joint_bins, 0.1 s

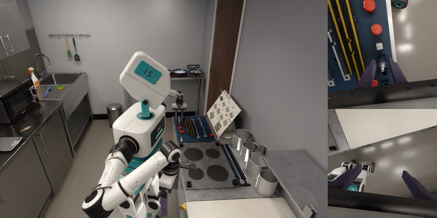R joints 113 74 -81 120 -67 113 -128, 329 -330 310, 0 0 -100, 0 -100 0, 128. L joints 78 125 -107 81 -79 66 -114, 60 720 47, -1 0 -100, -92 -39 1, 40. Torso joints 401. Base. Camera 506 -867 1046, -31 82 -47, 94 35 -1

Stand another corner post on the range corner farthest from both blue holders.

128 128 128 128 128 128 128 255 128 128 128 128 128 128 128 0 128 128 128 128
